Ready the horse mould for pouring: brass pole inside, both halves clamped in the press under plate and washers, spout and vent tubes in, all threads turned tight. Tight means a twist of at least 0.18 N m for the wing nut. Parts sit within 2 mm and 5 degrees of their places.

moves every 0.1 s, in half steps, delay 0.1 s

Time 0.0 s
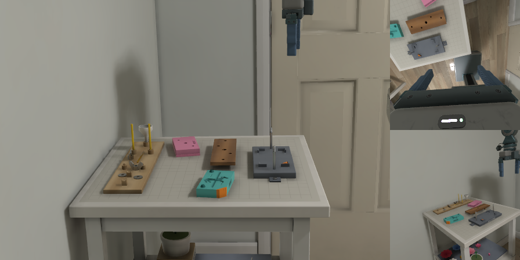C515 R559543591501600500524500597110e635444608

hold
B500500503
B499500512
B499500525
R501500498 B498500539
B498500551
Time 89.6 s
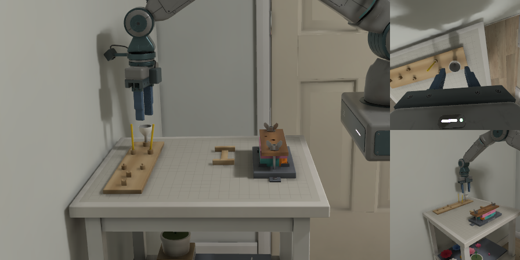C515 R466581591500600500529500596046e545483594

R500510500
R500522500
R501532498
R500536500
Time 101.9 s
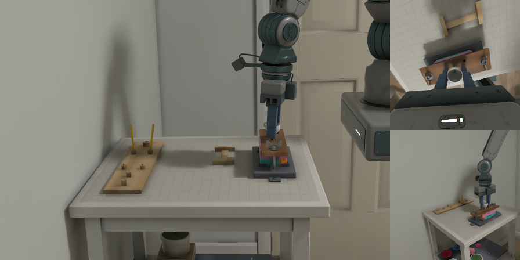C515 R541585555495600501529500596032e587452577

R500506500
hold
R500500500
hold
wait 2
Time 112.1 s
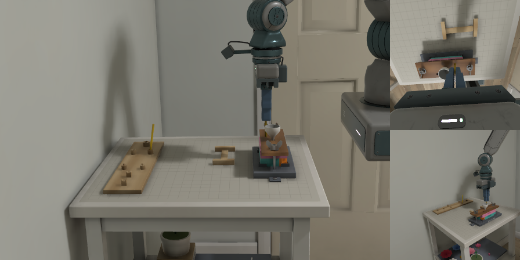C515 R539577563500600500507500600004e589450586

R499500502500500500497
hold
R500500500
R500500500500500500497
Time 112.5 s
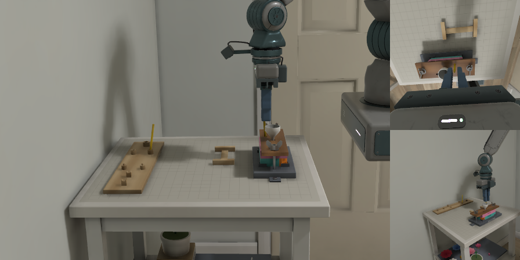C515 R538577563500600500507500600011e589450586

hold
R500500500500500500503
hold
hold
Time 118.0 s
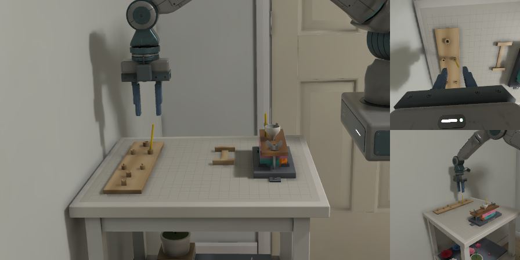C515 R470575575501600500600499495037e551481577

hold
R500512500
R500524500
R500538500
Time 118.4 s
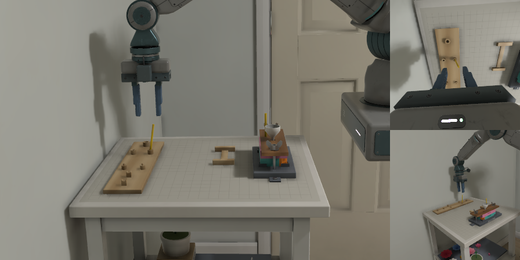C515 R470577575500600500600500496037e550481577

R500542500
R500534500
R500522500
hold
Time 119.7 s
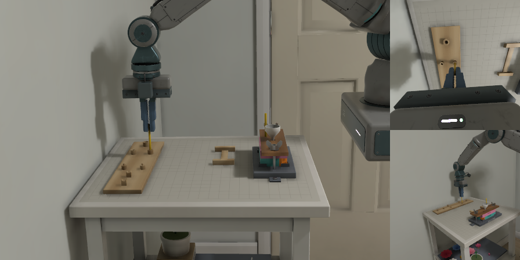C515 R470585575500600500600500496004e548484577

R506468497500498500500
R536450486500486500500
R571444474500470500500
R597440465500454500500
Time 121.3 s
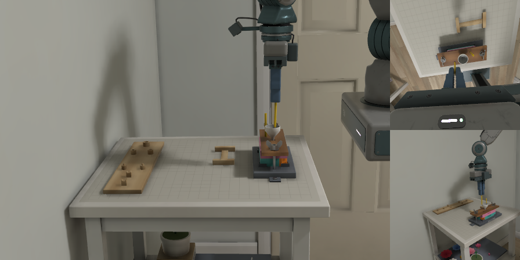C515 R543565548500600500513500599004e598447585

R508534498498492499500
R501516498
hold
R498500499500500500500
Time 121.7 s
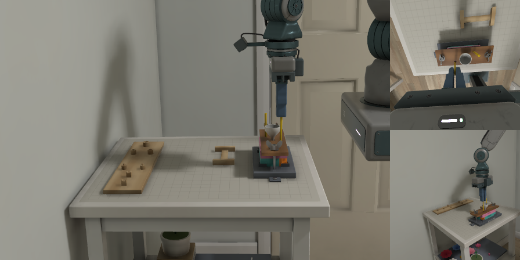C515 R545572547500600499507501600004e594448582

hold
R501500503
hold
R500502504
R501506503
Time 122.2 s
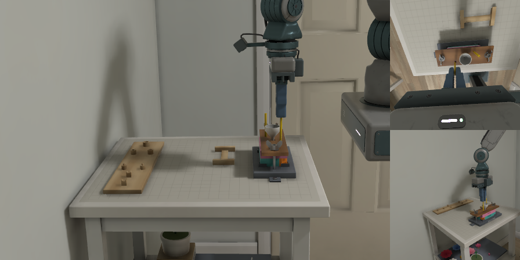C515 R545572547500600500507501600004e594448582

R501510503
R500510500
R500510500
R500510500
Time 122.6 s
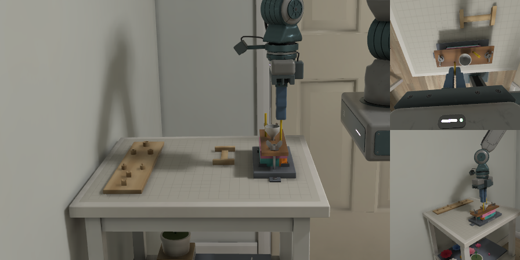C515 R545573547500600499507501600004e593449582

R500512500
R500512500
R500512500
R500510500
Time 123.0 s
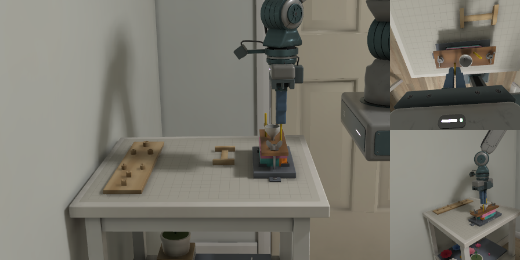C515 R545576547500600499507501600004e592450581

R500508500
R500506500
hold
hold
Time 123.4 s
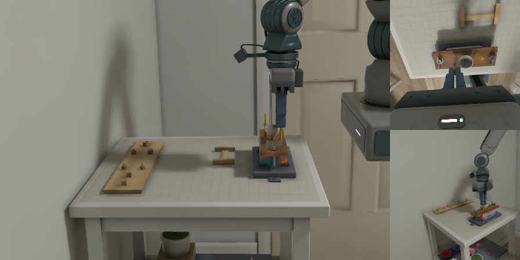C515 R545577547500600499507501600004e591450580

hold
hold
hold
R499500502500500500496
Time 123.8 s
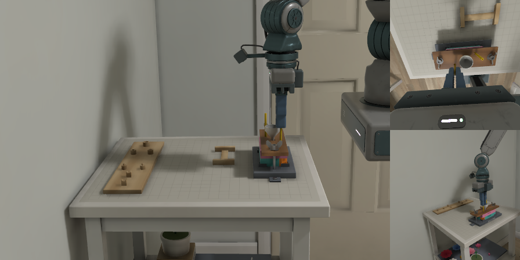C515 R545578547500600499507501600004e591450580

R497500501
hold
R497500501500500500510
R499500502500500500506
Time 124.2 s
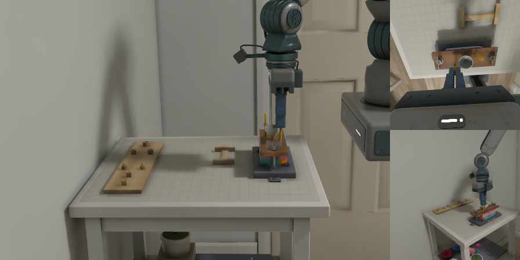C515 R545578547500600500507500600004e590450580

R500500500
hold
hold
hold
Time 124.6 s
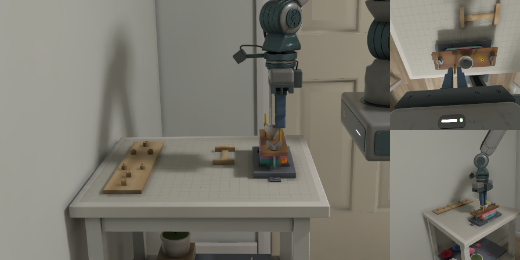C515 R544578547500600500507500600009e590450580

hold
hold
hold
hold
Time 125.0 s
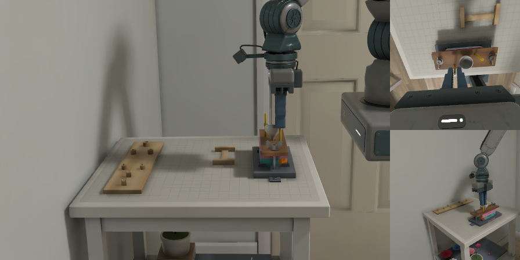C515 R544578547500600500507500600009e590450580

hold
R500488500
R500472500
R502450501
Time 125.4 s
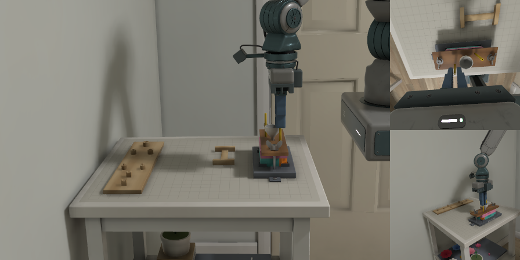C515 R544576547500600500507500600009e592450581

R501432503
R501430503
R500438500500500500517
R501456498
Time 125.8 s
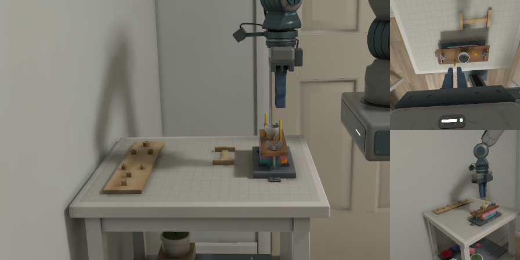C515 R544565548500600500507500600009e598447585

R500474500
R500488500
hold
hold
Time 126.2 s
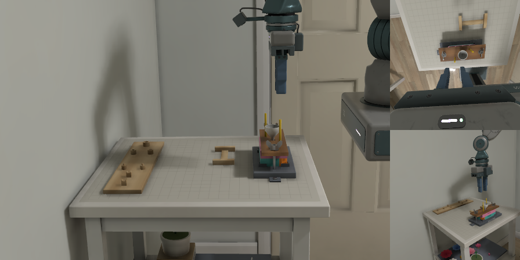C515 R544558548500600500507500600026e602445587

hold
hold
hold
hold
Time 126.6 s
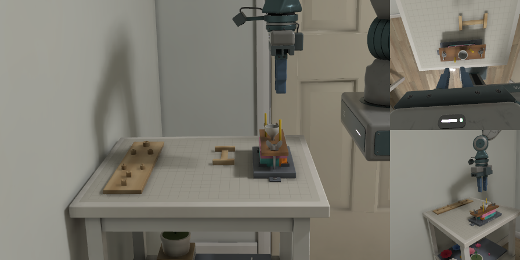C515 R544558547500600500507500600026e602445587

hold
hold
hold
hold
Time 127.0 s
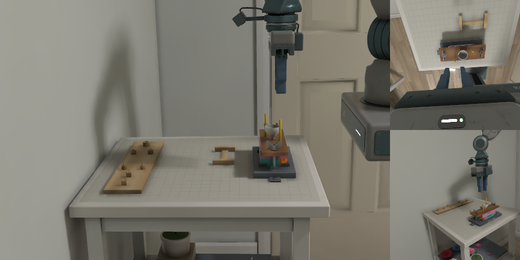C515 R544558547500600500507500600026e602445587

done
